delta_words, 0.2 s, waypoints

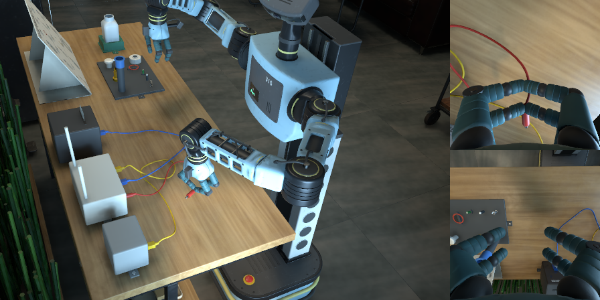R -179 823 1493, 0 100 0, 43 0 -90, 54, tips 19 -35 118, 19 35 118, -19 35 118, -19 -36 118. L -7 968 987, 7 99 11, 78 1 -62, 0, tips 19 3 108, 19 -5 110, -19 -7 106, -19 6 107. Base. Camera 1863, 4 64 77, 100 -7 0

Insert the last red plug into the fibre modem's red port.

R right 0 tipaway 0 open 1t500500500i500500500m500500500r500500500 L left 13 up 2 near 43 cw 12t500484485i500523473m500518481r500482480 B500500500
